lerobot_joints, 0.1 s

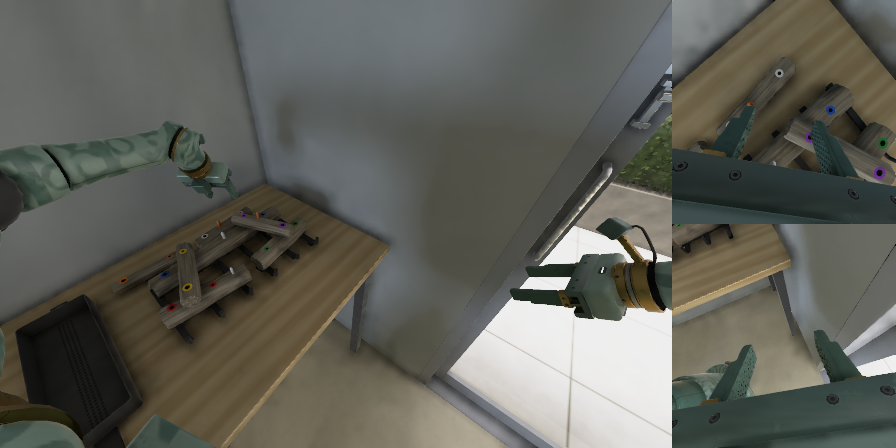R joints 105 64 -114 107 -77 38 -43, 521 -217 193, 34 61 -71, 87 -49 0, 66. L joints 99 66 -102 74 -117 67 10, 587 535 176, 41 13 -90, 29 -96 0, 64. Torso joints 333. Base. Head 20 41. Camera 147 28 577, 71 25 -66, 34 -94 0
{"right_j1.pos": 105.3, "right_j2.pos": 63.6, "right_j3.pos": -113.7, "right_j4.pos": 106.9, "right_j5.pos": -77.3, "right_j6.pos": 37.7, "right_j7.pos": -43.3, "right_grip.pos": 60, "left_j1.pos": 99.2, "left_j2.pos": 66.2, "left_j3.pos": -102.5, "left_j4.pos": 74.0, "left_j5.pos": -117.0, "left_j6.pos": 67.5, "left_j7.pos": 10.5, "left_grip.pos": 58, "t1.pos": 333.5, "forward.pos": 0.0, "left.pos": 0.0, "turn_left.pos": 0.0, "pan.pos": 19.7, "tilt.pos": 41.4}

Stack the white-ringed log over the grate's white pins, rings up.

{"right_j1.pos": 105.4, "right_j2.pos": 63.6, "right_j3.pos": -113.7, "right_j4.pos": 106.9, "right_j5.pos": -77.3, "right_j6.pos": 37.7, "right_j7.pos": -43.3, "right_grip.pos": 60, "left_j1.pos": 99.0, "left_j2.pos": 70.2, "left_j3.pos": -101.7, "left_j4.pos": 74.8, "left_j5.pos": -110.9, "left_j6.pos": 67.5, "left_j7.pos": -4.5, "left_grip.pos": 58, "t1.pos": 333.5, "forward.pos": 0.2, "left.pos": 0.0, "turn_left.pos": 0.0, "pan.pos": 19.6, "tilt.pos": 41.4}
